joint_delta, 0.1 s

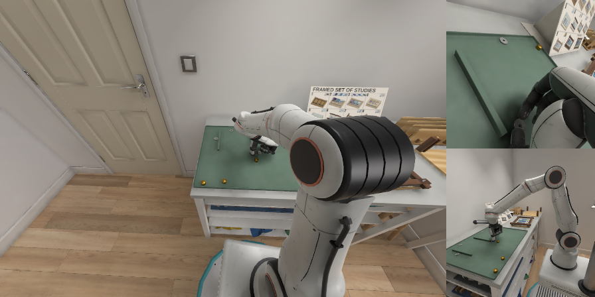R joints -18 13 112 -63 62 83, 611 49 3, 0 0 -100, 59 -81 0, 6, tips 24 45 155, 26 83 157, 9 62 100, -14 57 89, -30 56 80. Torso joints 340. Base. Camera 22 169 609, 70 10 -71, 15 -99 0

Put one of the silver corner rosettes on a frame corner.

R500495496503508488494t501505498i501496499m500500496r500500496l501500497 B500500500
